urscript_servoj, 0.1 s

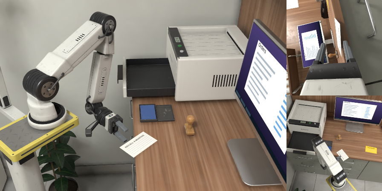R joints 0 61 138 91 -80 -71, 304 -186 25, -8 -98 -16, 1 16 -99, 46. Camera -328 -849 811, 62 55 -55, 66 -75 0
servoj([0.0003, 1.0586, 2.4045, 1.5967, -1.3909, -1.2469])
rq_move(81)

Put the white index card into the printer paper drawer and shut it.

servoj([-0.0236, 1.1225, 2.3627, 1.6236, -1.4056, -1.2256])
